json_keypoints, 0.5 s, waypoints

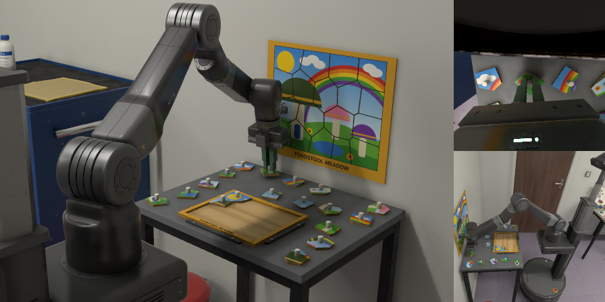R 751 134 832, 14 2 -99, 13 -99 0, 10. Base. Camera -597 -908 1454, 70 63 -32, 67 -74 1
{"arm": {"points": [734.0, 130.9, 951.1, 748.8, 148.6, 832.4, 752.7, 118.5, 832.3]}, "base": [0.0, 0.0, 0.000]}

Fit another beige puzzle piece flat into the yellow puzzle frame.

{"arm": {"points": [651.9, 124.4, 984.6, 669.8, 133.5, 865.9, 668.1, 113.2, 865.8]}}
